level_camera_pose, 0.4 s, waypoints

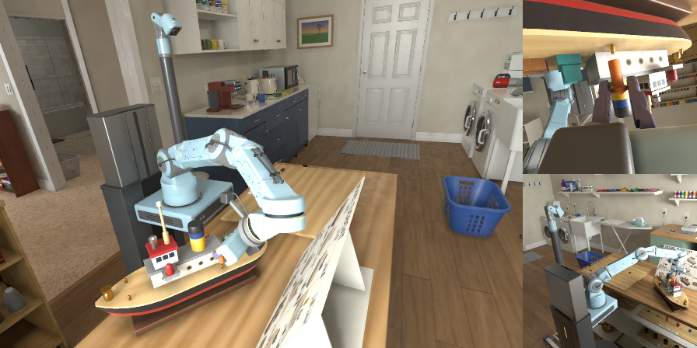R -113 412 557, -72 62 30, -40 -2 -91, 21. Base. Camera 1390, -2 39 92, 100 6 0
R472603389428562530460498409021 B500500500

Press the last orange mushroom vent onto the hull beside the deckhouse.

R472605389428562531459498409000
